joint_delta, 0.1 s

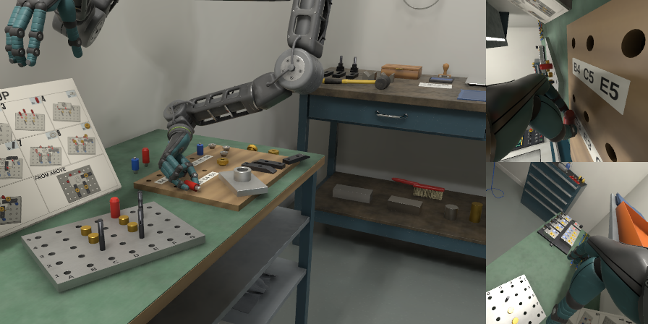R joints 47 7 -38 89 12 -93 37, 634 -48 370, 0 0 -100, 100 0 0, 96, tips 15 -12 123, 21 106 124, 4 106 125, -13 107 122. L joints 18 4 -96 76 -36 -103 53, 298 22 28, 29 76 -58, -93 36 0, 8, tips 15 -30 125, 15 -62 126, 7 -43 74, -10 -40 66. Torso joints 553. Base. Camera 1303 565 471, -88 -35 -32, -38 93 1

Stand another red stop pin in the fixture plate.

L500500500500500500500492t500497500i500503500m500500500r500500500
